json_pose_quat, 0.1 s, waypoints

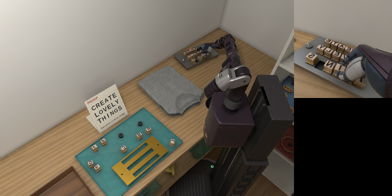R 28 -719 50, 39 25 -89, 57 -82 1, 7, tips 13 25 105, 13 51 105, 6 37 55, -9 35 48, -18 35 44. Base. Camera 384 696 1246, 1 -65 -76, -100 -3 1
{"arm": {"position": [0.028, -0.719, 0.050], "rotation": [0.066, -0.927, -0.289, -0.229], "gripper": 0.007, "thumb": [0.013, 0.025, 0.105], "index": [0.013, 0.051, 0.105], "middle": [0.006, 0.037, 0.055], "ring": [-0.009, 0.035, 0.048], "little": [-0.018, 0.035, 0.044]}, "base": [0.000, 0.000, 0.000]}

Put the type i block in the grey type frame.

{"arm": {"position": [0.028, -0.719, 0.044], "gripper": 0.000, "thumb": [0.014, 0.033, 0.103], "index": [0.014, 0.044, 0.103], "ring": [-0.009, 0.036, 0.048], "little": [-0.018, 0.034, 0.044]}, "base": [0.000, 0.000, 0.001]}
